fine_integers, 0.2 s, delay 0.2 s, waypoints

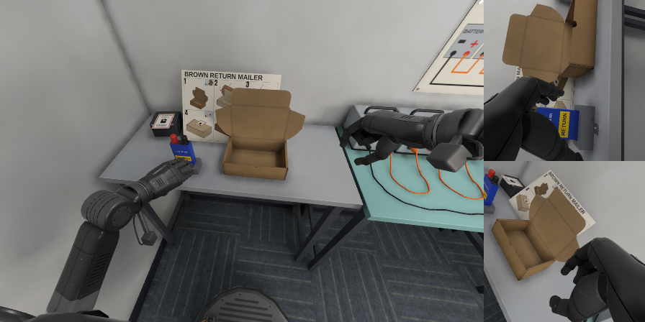R 405 -206 274, 23 16 -96, 79 54 28, 20, tips 15 22 124, 15 72 125, 6 44 74, -10 40 66, -21 39 60. L 409 262 94, 64 25 -73, -59 77 -25, 96, tips 15 12 123, 21 -106 124, 4 -106 125, -13 -107 122, -28 -104 102. Base. Camera 78 9 562, 68 8 -73, 11 -99 0
40469,-20611,27447,13920,26430,3772,2032,1462,2235,12430,1520,7167,12547,617,4367,7411,-994,4029,6593,-2140,3900,5970,40878,26207,9361,-8701,22196,-6,9600,1502,1197,12309,2111,-10566,12424,398,-10620,12530,-1255,-10691,12154,-2815,-10437,10222,0,0,0

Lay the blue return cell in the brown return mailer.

40375,-20680,27468,13943,26477,3720,2029,1473,2178,12430,1493,7234,12537,584,4323,7343,-1000,4059,6589,-2091,3935,5879,42376,25738,10110,-8058,21749,30,9600,1499,1195,12310,2112,-10563,12425,398,-10617,12531,-1257,-10692,12153,-2817,-10435,10223,28,46,2
